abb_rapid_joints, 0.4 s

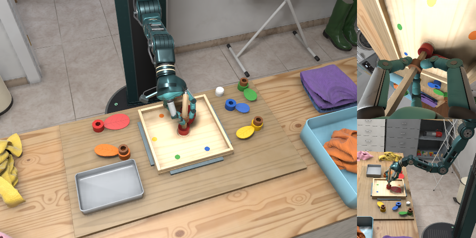R joints -3 15 94 -6 -48 -144, 614 65 109, 41 31 -86, -87 41 -26, 24, tips 0 -20 152, 16 9 138, -20 11 154. Torso joints 746. Camera 1278 -95 966, -61 13 -78, 18 98 3
MoveAbsJ [-3.2,14.6,93.9,-5.6,-48.0,-143.6], vmax, fine, tool0;
g_MoveTo 24.0;
Set_thumb [0.0,-19.5,152.1];
Set_index [16.0,9.2,138.3];
Set_middle [-19.8,11.4,154.3];
Set_torso [746.3];

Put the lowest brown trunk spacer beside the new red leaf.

MoveAbsJ [-3.2,18.5,104.8,-4.6,-63.2,-145.2], vmax, fine, tool0;
g_MoveTo 9.0;
Set_thumb [0.0,-14.5,150.0];
Set_index [15.5,8.4,138.0];
Set_middle [-14.4,8.8,152.3];
